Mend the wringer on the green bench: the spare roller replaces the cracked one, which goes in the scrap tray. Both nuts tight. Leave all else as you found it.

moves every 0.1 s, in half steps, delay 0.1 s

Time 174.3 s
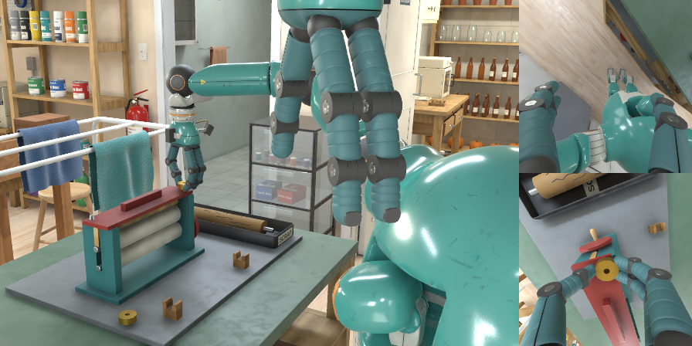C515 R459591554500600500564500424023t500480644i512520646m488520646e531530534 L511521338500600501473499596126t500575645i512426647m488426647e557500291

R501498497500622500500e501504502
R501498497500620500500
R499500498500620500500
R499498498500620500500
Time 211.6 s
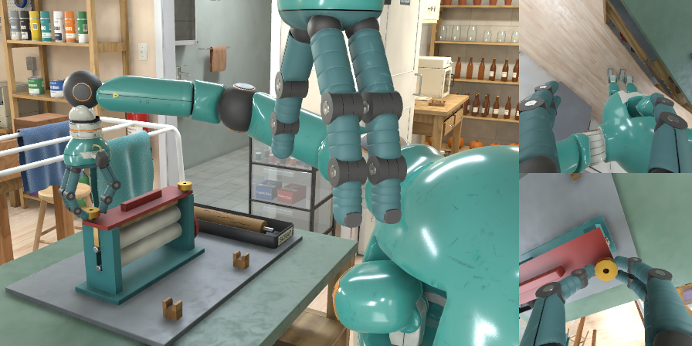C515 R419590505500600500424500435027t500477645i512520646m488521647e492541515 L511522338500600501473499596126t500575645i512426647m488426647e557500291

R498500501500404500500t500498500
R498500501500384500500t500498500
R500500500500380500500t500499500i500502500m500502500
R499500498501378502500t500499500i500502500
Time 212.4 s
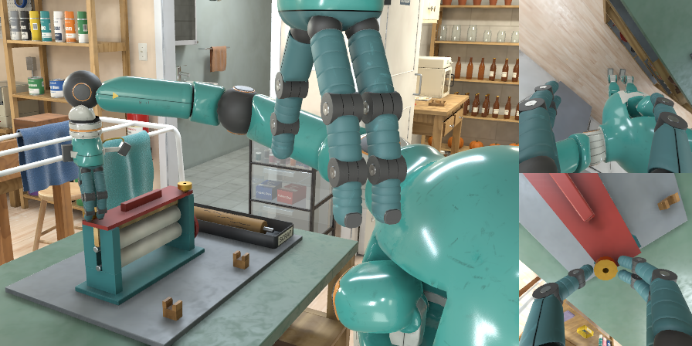C515 R419590505500600500559500419036t500473645i512526647m488526647e492541515 L511522338500600501473499596126t500575645i512426647m488426647e557500291

R499500498500380500500t500499500
R501500497501380502500
R502500499501378502500
R500500500500378500500
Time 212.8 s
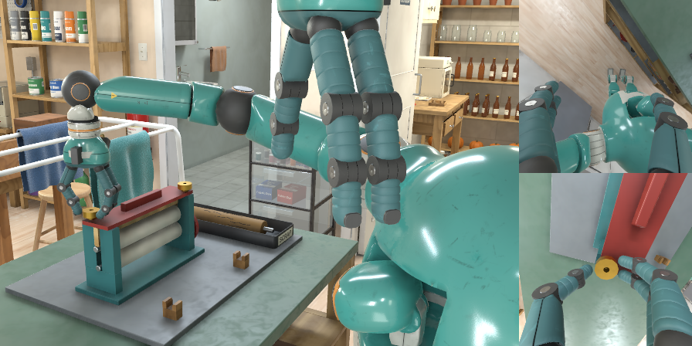C515 R418590504500600500600500494036t500473645i512526647m488526647e492542515 L511522338500600501473499596126t500575645i512426647m488426647e557500291

R500500500500378500500
R501500497500380500500
R502500499501380502500
R502500499501378502500
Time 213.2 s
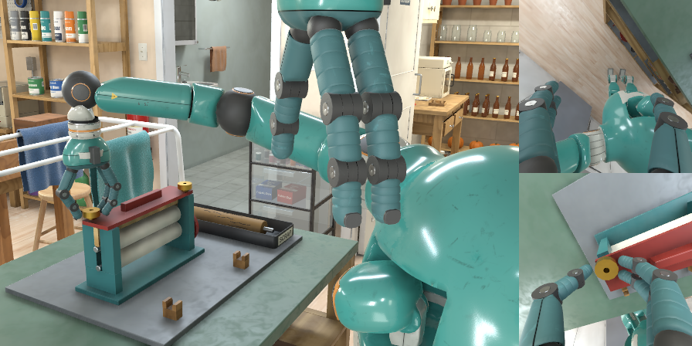C515 R419590504500600500568500574037t500472645i512526647m488526647e492543515 L511522338500600501473499596126t500575645i512426647m488426647e557500291

R501500502500380500500e503496501
R500500500500378500500
R500500500500378500500
R502500499500380500500
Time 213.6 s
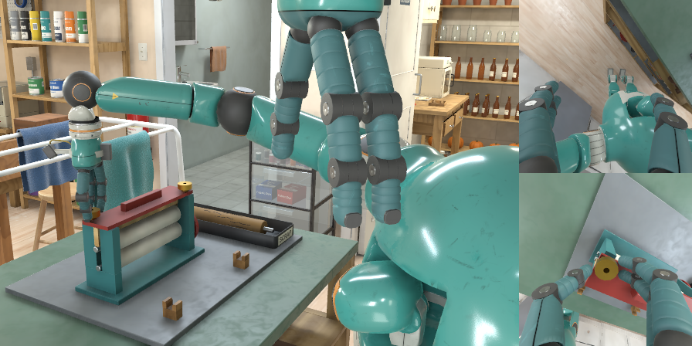C515 R419590504500600500485500599037t500472645i512526647m488526647e492542515 L511522338500600501473499596126t500575645i512426647m488426647e557500291

R503500501500380500500
R501500502500380500500
R501500502500386500500
R500500500500428500500
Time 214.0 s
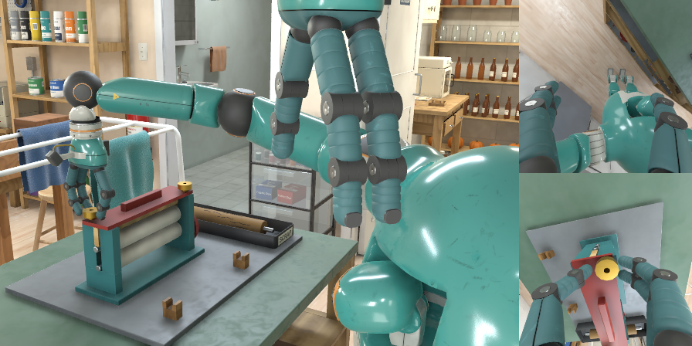C515 R419590504500600500414500550037t500472645i512526647m488526647e492543515 L511522338500600501473499596126t500575645i512426647m488426647e557500291

hold
R500500500500496500500
hold
Rt500503500i500496500m500496500
R500500500500502500500t500504500i500495500m500495500
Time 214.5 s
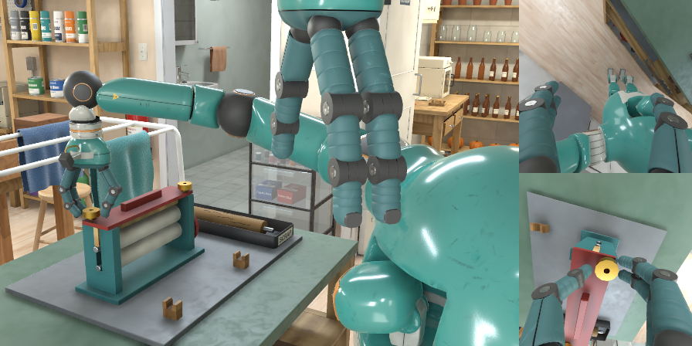C515 R419590504500600500402500520037t500472645i512526647m488526647e492543515 L511522338500600501473499596126t500575645i512426647m488426647e557500291

Rm500495500
R500500500500502500500t500504500i500495500m500495500
R500500500500504500500t500504501i500499500m500500499
R500500500500504500500t500500501m500499500
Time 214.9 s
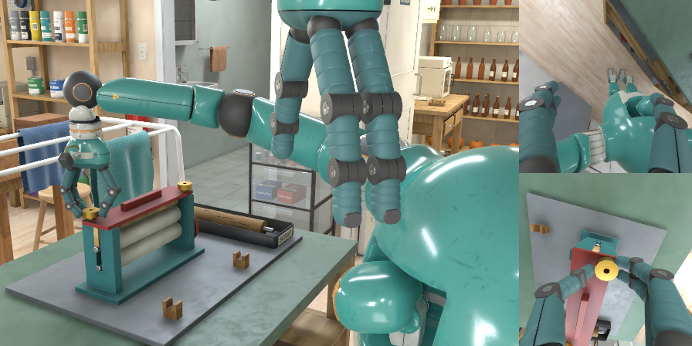C515 R419590504500600500402500521029t500476645i512522647m488523647e492543515 L511522338500600501473499596126t500575645i512426647m488426647e557500291

R500500500500512500500t500512496i500490497m500489497
R500500500500552500500t500524489i500480493m500479493
R500500500500594500500t500532482i500473488m500472488
R500500500500616500500i500475489
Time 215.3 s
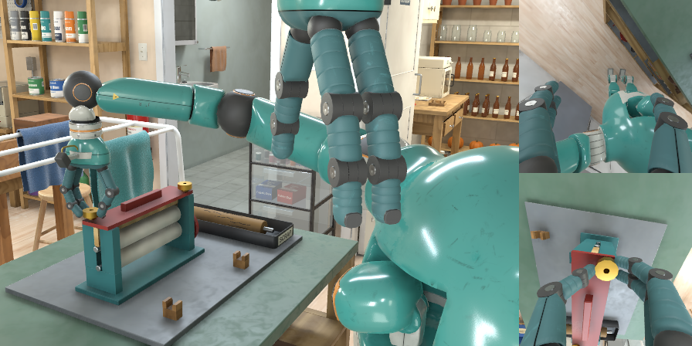C515 R419590504500600500408500538025t500479645i512520646m488521647e492543515 L511522338500600501473499596126t500575645i512426647m488426647e557500291

R500498500500620500500t500532483i500474488m500473488e499492498
R500498500499620498500i500474489
R500498500499622498500t500531484
R500498500500622500500
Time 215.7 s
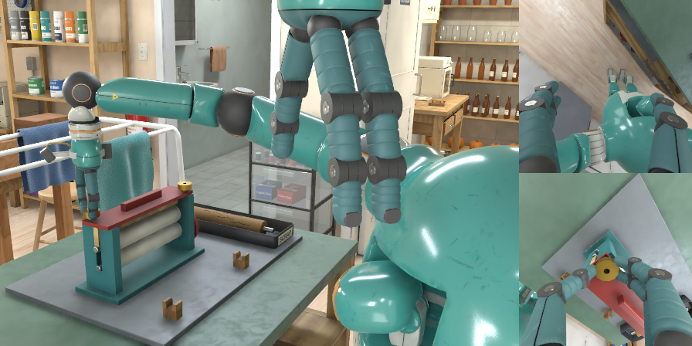C515 R419591504500600500469500595023t500480644i512520646m488520646e492543515 L511521338500600501473499596126t500575645i512426647m488426647e557500291

R500498500500620500500
R500498500498620501500
R500498500498620501500
R500498500500622500500
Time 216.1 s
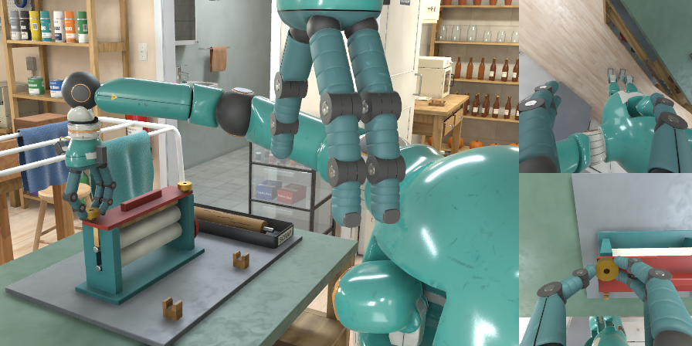C515 R418591504500600500555500584023t500480644i512520646m488520646e492543515 L510522338500600501473499596126t500575645i512426647m488426647e557500291

R500498500499620498500
R502498499500620500500e502492499
R502498499500620500500
R502498499498620501500
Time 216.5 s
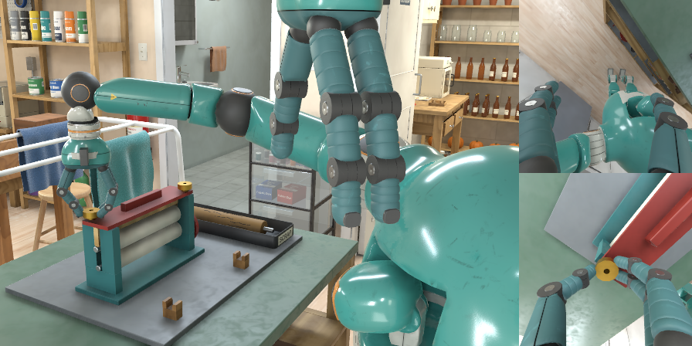C515 R418591505500600501599500510023t500480644i512519646m488520646e492542515 L510522338500600501473499596126t500575645i512426647m488426647e557500291

R502498499498622501500
R502498499500620500500
R502498499500620500500
R501498497500620500500
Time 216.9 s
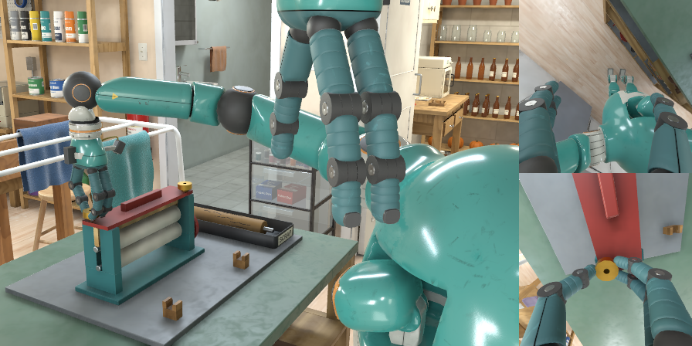C515 R419591505500600500570500429023t500480644i512519646m488520646e492542515 L510522338500600501473499596126t500575645i512426647m488426647e557500291

R501498497500620500500
R501498497500620500500
R501498497500620500500e500492500
R501498497500622500500
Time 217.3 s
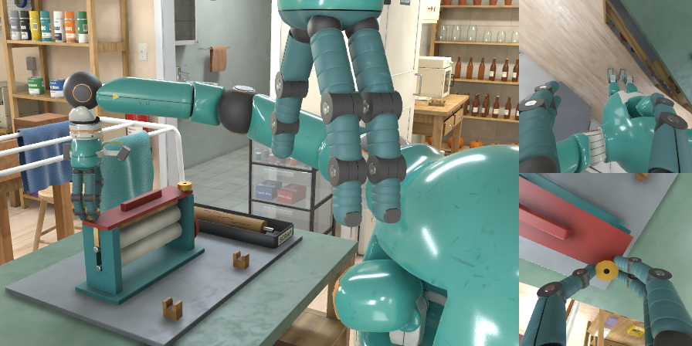C515 R419591505500600500489500401023t500480644i512519646m488520646e492542515 L511522338500600501473499596126t500575645i512426647m488426647e557500291

R499498498500614500500
R499498498500570500500
R499498498500528500500
hold
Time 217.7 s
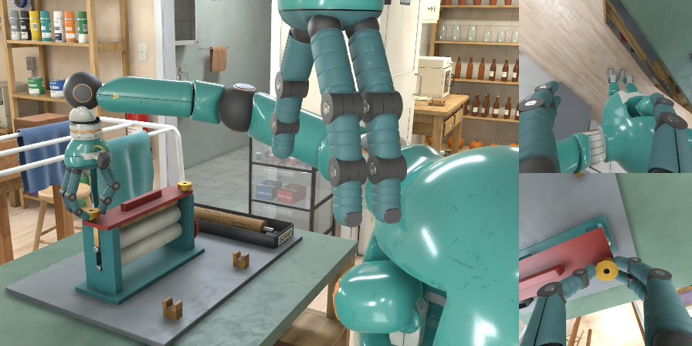C515 R419591505500600500425500434023t500479644i512519646m488520646e492541515 L511521338500600501473499596126t500575645i512426647m488426647e557500291

hold
R500498500500498500500t500524489i500480493m500479493
R500498500500496500500t500509497i500493498m500493498
R500498500500494500500t500499500i500501500m500501500
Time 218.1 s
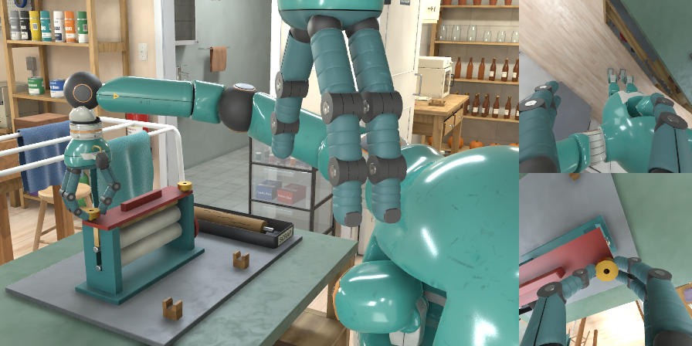C515 R419591505500600500423500436023t500479644i512519646m488520646e493541515 L511521338500600501473499596126t500575645i512426647m488426647e557500291

R500498500500486500500t500498500i500502500m500502500
R500500500500450500500t500498500i500503500m500503500
R498500501502410499500t500498500i500503500m500503500
R498500501503390501500
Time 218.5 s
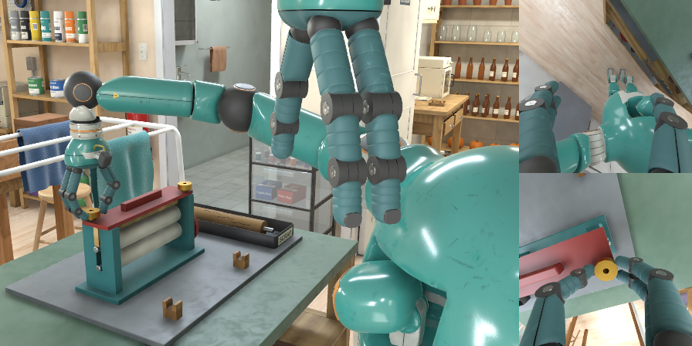C515 R419591505500600500435500424029t500476645i512522647m488523647e493541515 L511522338500600501473499596126t500575645i512426647m488426647e557500291

R498500501500388500500
R498500501500388500500
R499500498500388500500i500502500m500501500
R499500498500386500500t500499500e499496498
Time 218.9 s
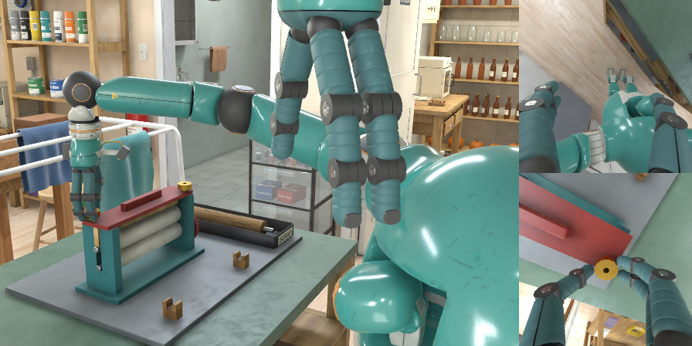C515 R419591505500600500511500401033t500475645i512524647m488525647e492542515 L511522338500600501473499596126t500575645i512426647m488426647e557500291

R500500500500388500500t500498500m500501500
R500500500500388500500
R499500498500388500500m500501500
R499500498500388500500
